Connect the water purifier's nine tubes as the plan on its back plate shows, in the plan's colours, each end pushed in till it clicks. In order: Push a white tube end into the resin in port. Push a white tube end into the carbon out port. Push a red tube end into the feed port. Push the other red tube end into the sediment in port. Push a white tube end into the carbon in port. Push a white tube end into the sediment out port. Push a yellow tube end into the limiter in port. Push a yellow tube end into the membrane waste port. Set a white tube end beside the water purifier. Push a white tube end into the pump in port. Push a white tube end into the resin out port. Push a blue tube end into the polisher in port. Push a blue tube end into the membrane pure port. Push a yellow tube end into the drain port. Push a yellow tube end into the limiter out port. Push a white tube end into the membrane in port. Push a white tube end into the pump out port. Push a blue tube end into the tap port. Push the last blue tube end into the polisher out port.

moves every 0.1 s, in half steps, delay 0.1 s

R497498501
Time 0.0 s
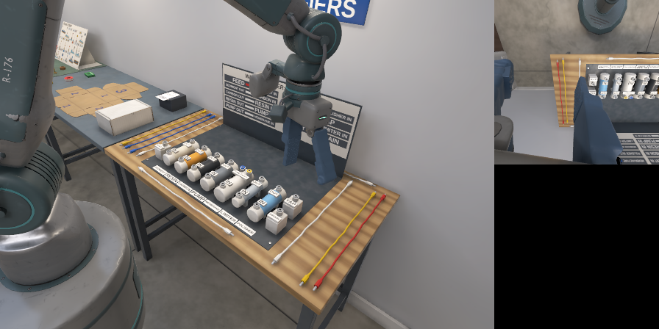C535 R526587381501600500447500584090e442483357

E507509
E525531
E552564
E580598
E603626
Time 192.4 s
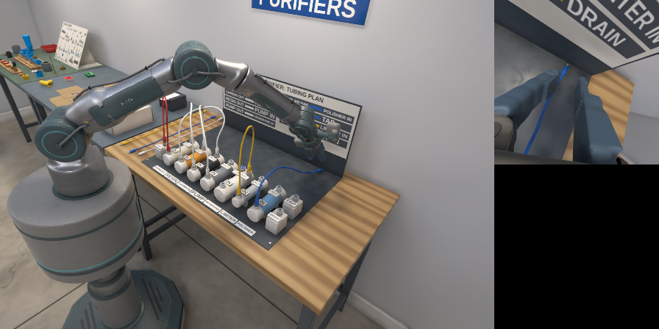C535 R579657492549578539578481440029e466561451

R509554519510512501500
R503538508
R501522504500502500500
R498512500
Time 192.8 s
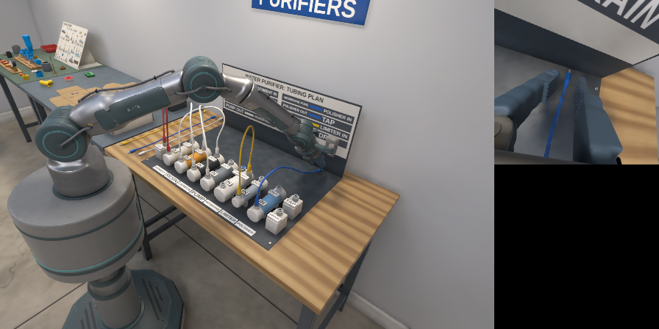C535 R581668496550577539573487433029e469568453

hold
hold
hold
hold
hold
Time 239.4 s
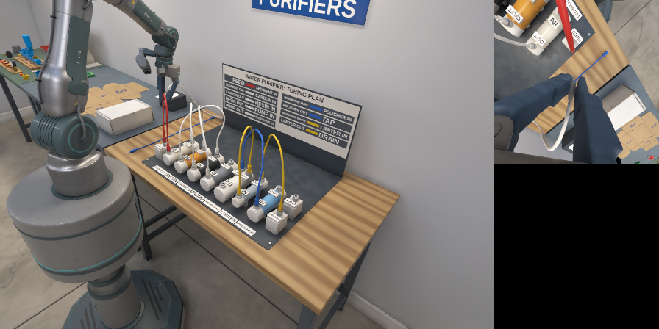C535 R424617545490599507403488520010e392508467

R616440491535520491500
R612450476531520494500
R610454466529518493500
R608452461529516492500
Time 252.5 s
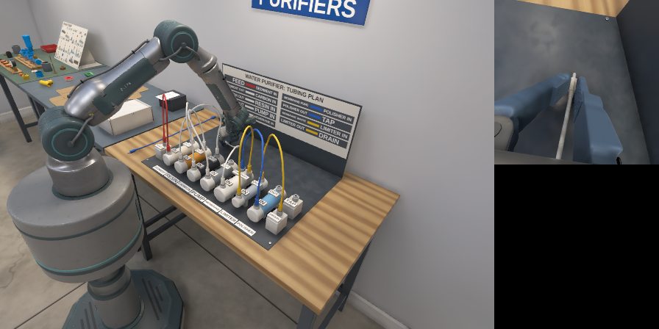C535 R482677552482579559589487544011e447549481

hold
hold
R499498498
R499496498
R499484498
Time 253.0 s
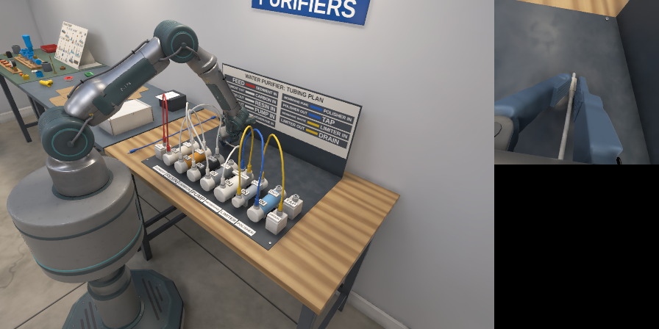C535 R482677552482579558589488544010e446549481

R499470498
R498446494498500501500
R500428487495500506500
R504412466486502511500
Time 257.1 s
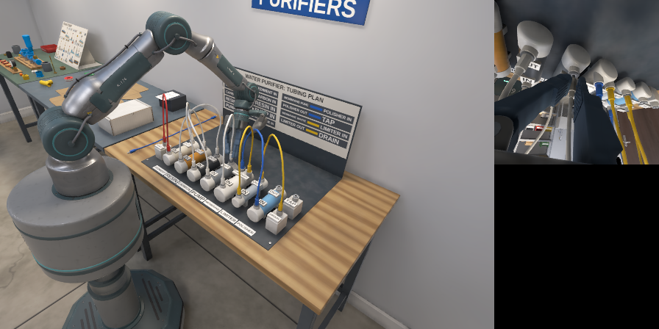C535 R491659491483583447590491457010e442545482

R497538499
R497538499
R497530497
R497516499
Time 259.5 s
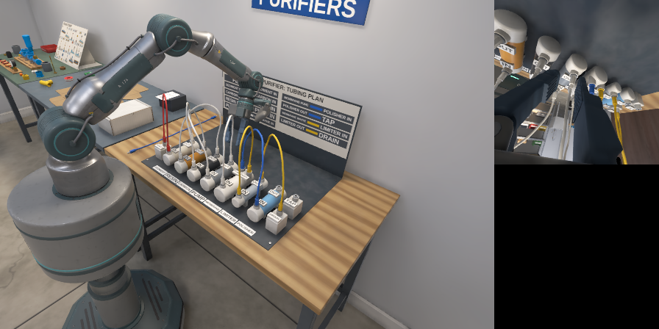C535 R490648510480586452596508474029e440546486

R423482601531442543500
R417490593532440542500
R412494583532440542500
R411496576532440541500
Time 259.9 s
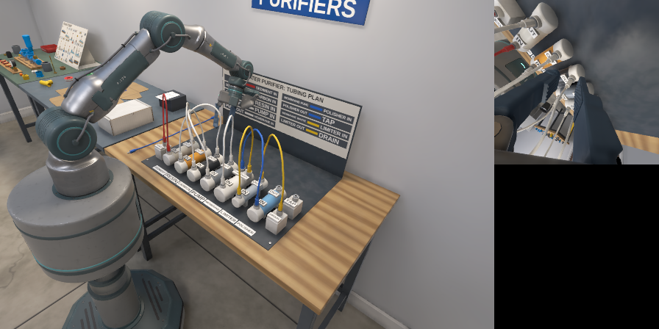C535 R476646527474588460593534515029e433545492

R409498570532440541500
R405498562533440541500
R400498554532440542500
R396498546532442541500
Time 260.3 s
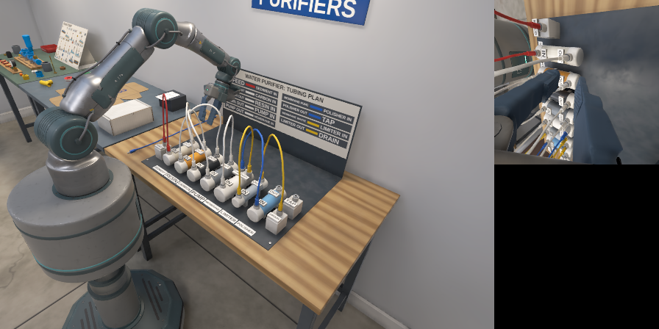C535 R457646541465587466564548560029e427543497

R394498536529442541500
R391498523529442542500
R388498510528444544500
R386500498527446547500
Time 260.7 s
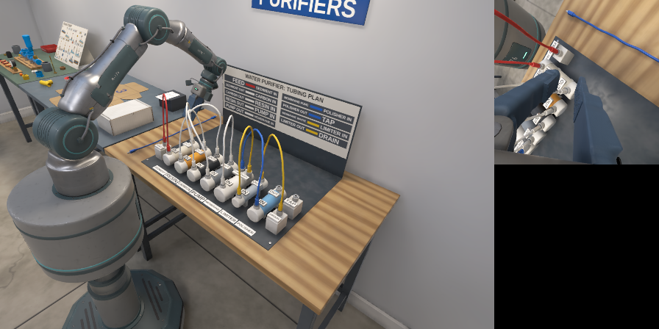C535 R431646547453582466512544589029e420542501

R386502489525446547500
R385506481523448548500
R384510475523450549500
R384516470523450551500
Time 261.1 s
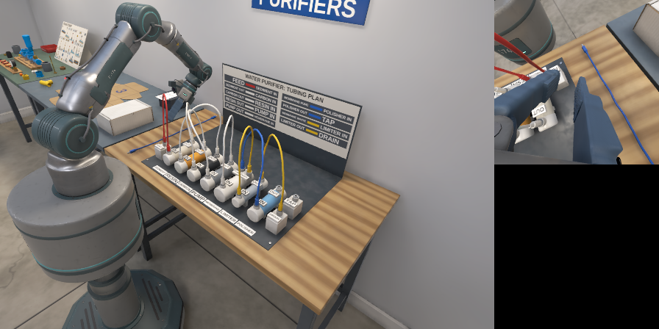C535 R411647545443572460471528591029e413541504

R384524469524452552500
R386532469527454553500
R395540470525460548500
R407550468522468542500
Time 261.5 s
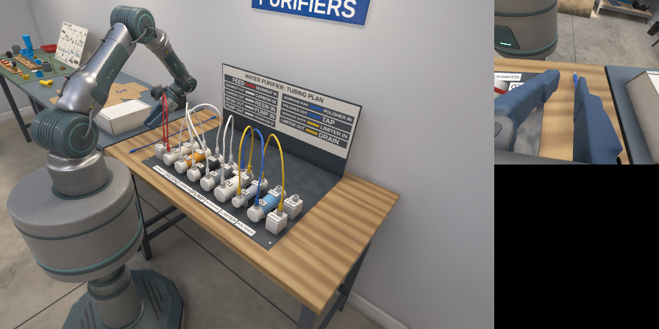C535 R385655538435557450435492576029e406546511

R431556470515478531500
R457558476509488520500
R476550485505494509500
R488536489
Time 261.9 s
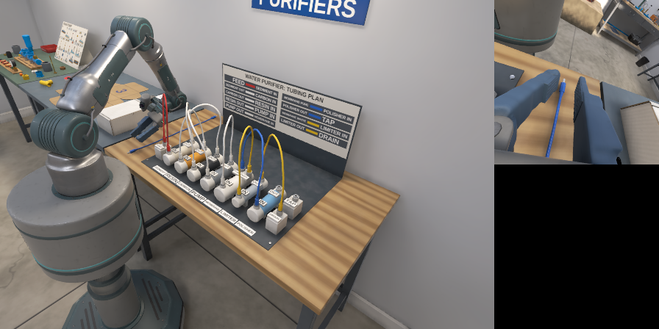C535 R377666535432551447431479569029e404554517

R495520495
R499510496
hold
hold
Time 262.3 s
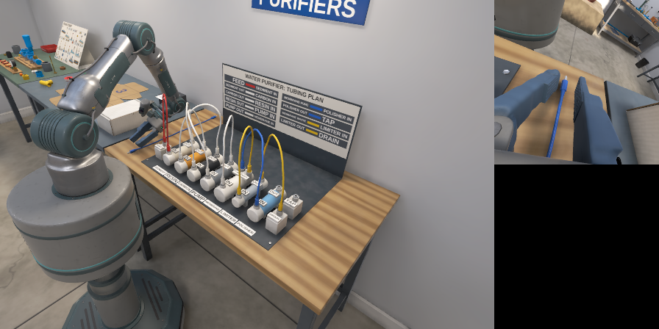C535 R377669534432552448431479569029e404556518

hold
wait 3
R497500494
R496502490500498500495
R491508483500494500500
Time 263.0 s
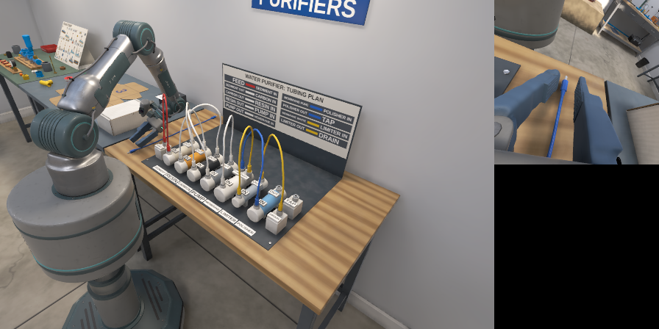C535 R376670534432552447430479569029e404556518

R489516477500492500492
R489522477500492500500
R492526483500494500500
R495524490
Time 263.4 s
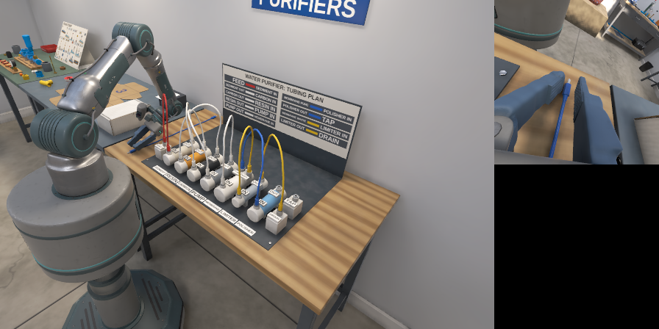C535 R374674530435551444427479565021e402559520

R498522496
R500514498
R500508498
R500506498502500500479
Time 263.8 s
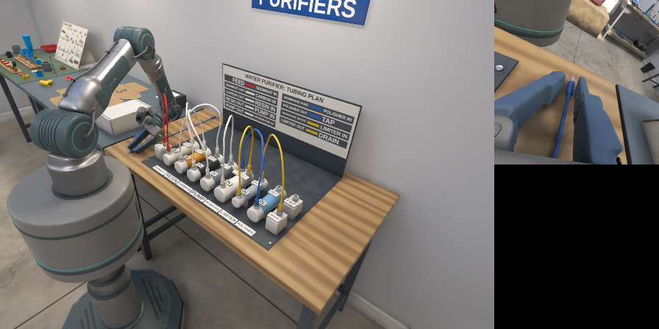C535 R374677530436551443427480565021e402561521

hold
hold
hold
hold
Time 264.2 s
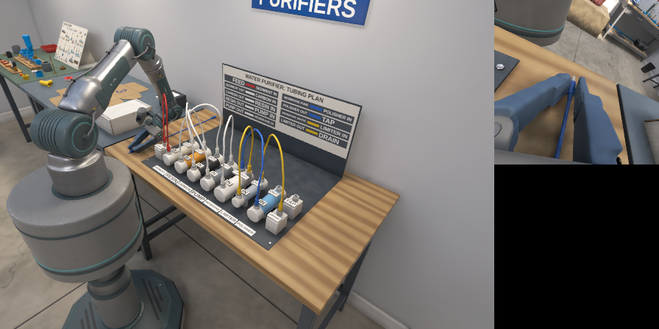C535 R375678530435551443427479565011e402562521

hold
hold
hold
hold
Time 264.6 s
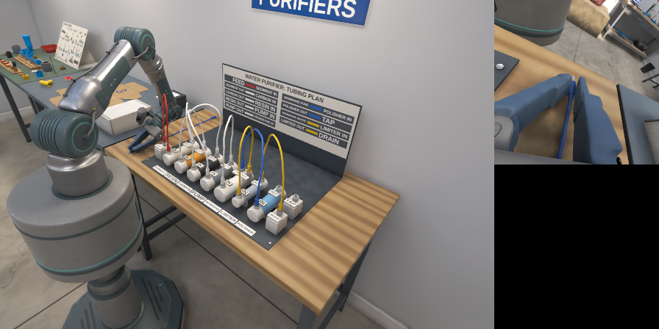C535 R375678530435551443427479565010e402562521

R498496498
R498488500
R498474500502500500500
R502452500506498501500
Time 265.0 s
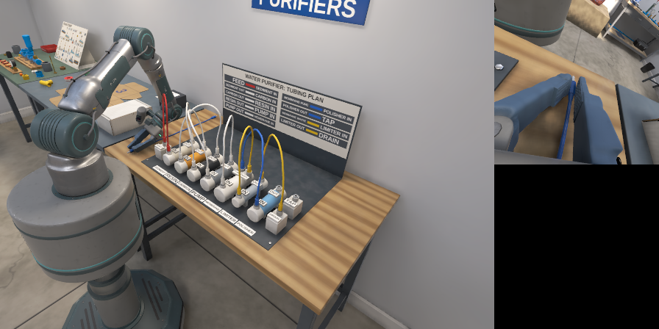C535 R374676530435552444427479565010e402560520

R506430499510494503500
R511404505520488509500
R516384507530482514500
R526376509539478517500
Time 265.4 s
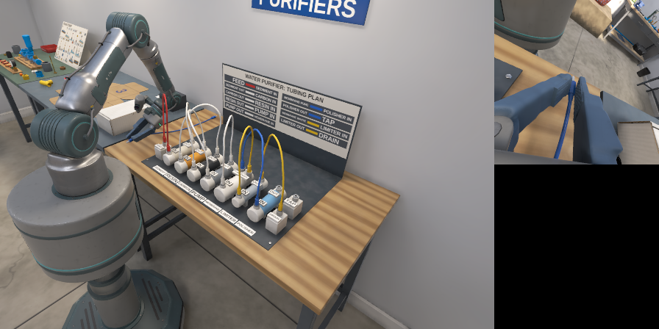C535 R376658532437556447424466555010e400545512

R533376509545476517500
R545382514550476515500
R555390520552478513500
R571400526553482509500
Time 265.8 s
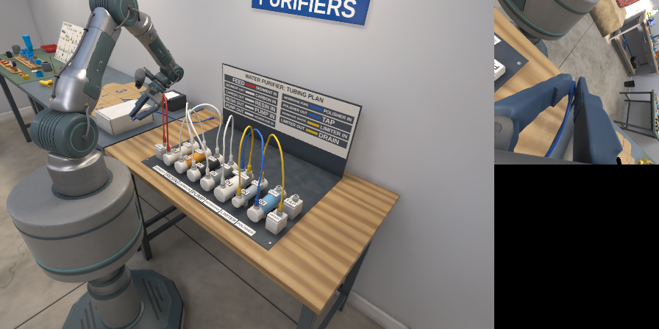C535 R385633535438567458421444526010e400527496

R585410527552486505500
R597420523551488501500
R606428516549490497500
R616440504545490494500
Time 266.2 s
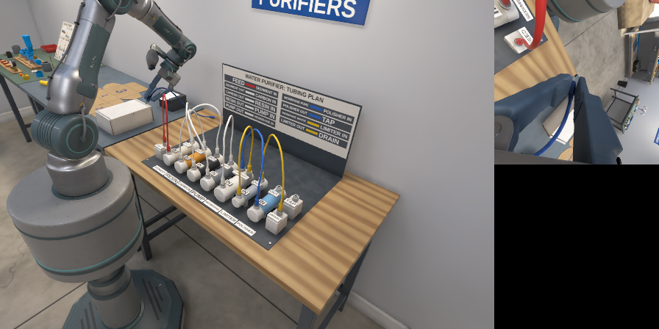C535 R405617540440577479421438497010e403518482

R623450493538492492500
R626464479533492490500
R627472465527492491500
R626480454524492491500
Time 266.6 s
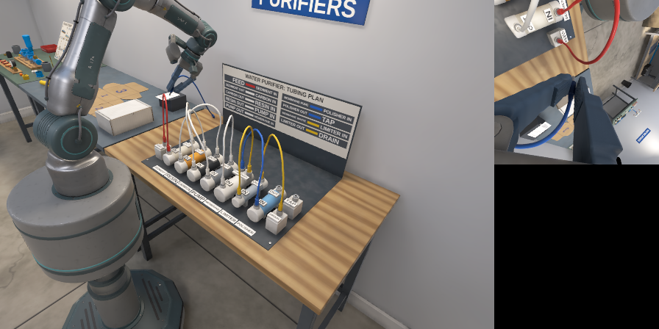C535 R431608537445584496419446477010e410516473

R626488445521494491500
R623494438520494490500
R621498433517492490500
R619498431516492487500
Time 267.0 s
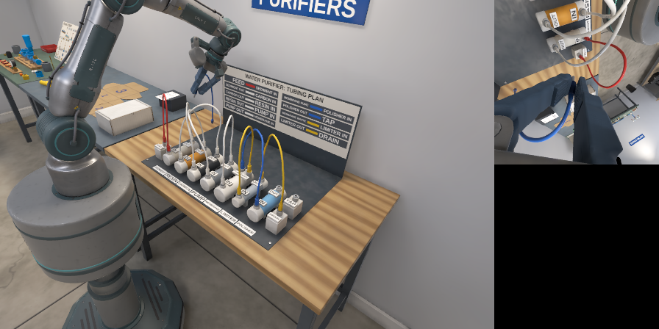C535 R460606523451587507417457464010e418517466

R618500429516494487500
R617498428518494485500
R618498428516492484500
R616496430517492483500
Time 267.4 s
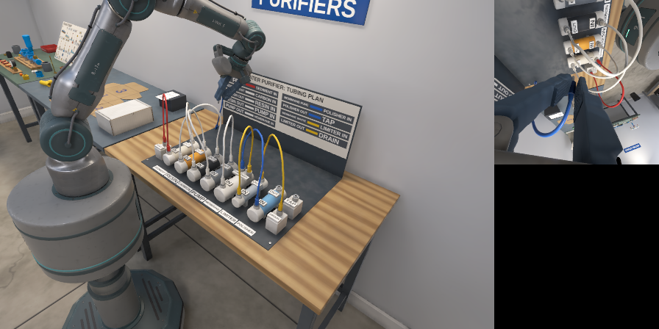C535 R482606510459590515416468456010e427519459

R615498429517494483500
R615500426518494481500
R612506422515496481500
R610512417514498483500
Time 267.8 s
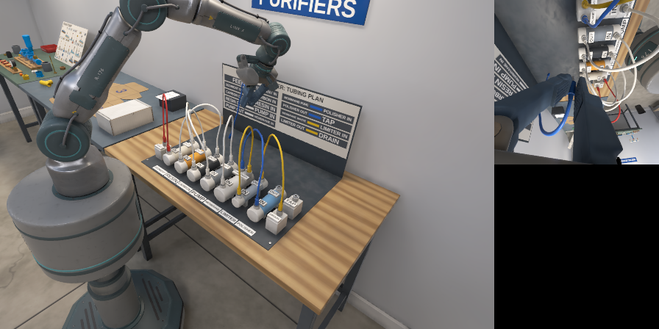C535 R509606493470592525415486449010e437524451

R603518415512500486500
R596528410512504489500
R589538407510506492500
R577552404509510496500
